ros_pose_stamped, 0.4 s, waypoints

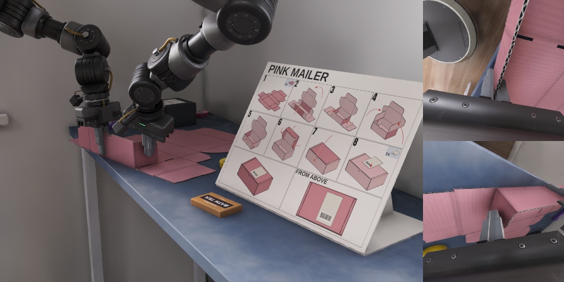R 407 -150 49, 39 33 -86, -13 94 30, 0. L 424 19 22, 1 -11 -99, 96 -29 4, 3. Base. Camera -573 -956 406, 81 52 -26, 54 -84 -1
right_pose: {position: {x: 0.4069, y: -0.1496, z: 0.0486}, orientation: {x: -0.032, y: 0.963, z: 0.165, w: 0.210}}
right_gripper: {position: 0.0000}
left_pose: {position: {x: 0.4238, y: 0.0188, z: 0.0224}, orientation: {x: 0.801, y: 0.596, z: -0.031, w: 0.046}}
left_gripper: {position: 0.0025}
base: {forward: 0.0000, left: 0.0000, turn_left: 0.000}

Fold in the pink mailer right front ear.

right_pose: {position: {x: 0.4162, y: -0.1028, z: 0.0490}, orientation: {x: -0.037, y: 0.965, z: 0.145, w: 0.216}}
left_pose: {position: {x: 0.4226, y: 0.0191, z: 0.0193}, orientation: {x: 0.805, y: 0.591, z: -0.034, w: 0.044}}
left_gripper: {position: 0.0000}
base: {forward: 0.0001, left: 0.0000, turn_left: 0.000}
